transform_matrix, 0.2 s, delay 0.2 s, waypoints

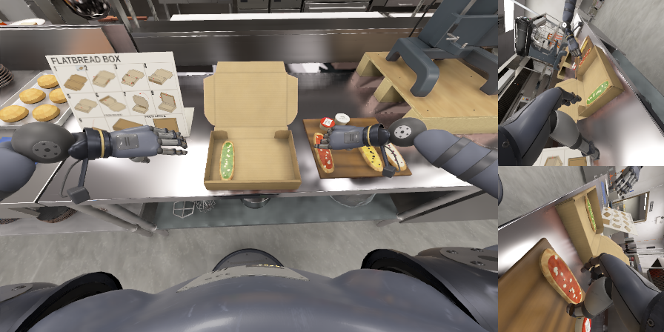R 498 -323 57, 56 -3 -83, 7 100 1, 46, tips 15 5 124, 15 89 125, 6 43 74, -10 40 66, -21 39 59. L 429 216 146, 44 -11 -89, -12 98 -17, 96, tips 15 12 123, 21 -101 126, 4 -106 126, -13 -107 121, -28 -104 102. Base. Head -4 57. Camera 120 -5 538, 54 -4 -84, -7 -100 0
right matrix: -0.828 0.071 0.556 0.498 0.063 0.997 -0.034 -0.323 -0.557 0.007 -0.830 0.057; gripper: 0.046; thumb: 0.015 0.005 0.124; index: 0.015 0.089 0.125; middle: 0.006 0.043 0.074; ring: -0.010 0.040 0.066; little: -0.021 0.039 0.059
left matrix: -0.890 -0.119 0.441 0.429 -0.183 0.978 -0.105 0.216 -0.418 -0.174 -0.891 0.146; gripper: 0.096; thumb: 0.015 0.012 0.123; index: 0.021 -0.101 0.126; middle: 0.004 -0.106 0.126; ring: -0.013 -0.107 0.121; little: -0.028 -0.104 0.102
base: 0.000 0.000 0.000
head: -0.071 0.994

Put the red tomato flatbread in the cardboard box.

right matrix: -0.828 0.077 0.555 0.499 0.067 0.997 -0.038 -0.321 -0.556 0.006 -0.831 0.026; gripper: 0.047; ring: -0.010 0.041 0.065
left matrix: -0.891 -0.122 0.437 0.429 -0.185 0.977 -0.103 0.215 -0.415 -0.173 -0.893 0.146; index: 0.021 -0.105 0.125; little: -0.029 -0.105 0.102
